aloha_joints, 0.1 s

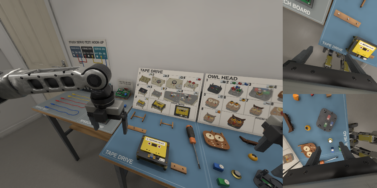R joints 99 67 -90 116 97 -96 -39, 383 -282 132, 0 0 -100, -100 2 0, 60. L joints 106 63 -94 130 102 -93 -103, 328 219 142, 0 0 -100, 16 -99 0, 106. Torso joints 355. Base. Camera 126 28 435, 83 27 -49, 31 -95 0
[1.849, 1.092, -1.640, 2.267, 1.781, -1.624, -1.802, 0.96, 1.721, 1.166, -1.565, 2.032, 1.690, -1.674, -0.679, 0.54, 0.355, 0.000, 0.000, 0.000]

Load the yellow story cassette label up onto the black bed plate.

done
